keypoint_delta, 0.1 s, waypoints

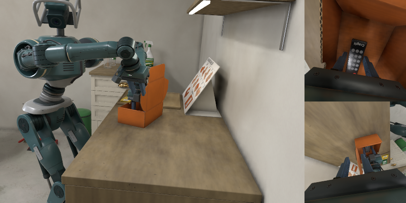R -41 263 1035, 21 85 48, -91 0 41, 34. L -39 431 1234, 0 100 0, 92 0 -40, 49. Base. Camera 449, 2 28 96, 100 -5 0

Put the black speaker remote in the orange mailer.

R501500501499500499499500499 L500500500504500499495499501 B500501500
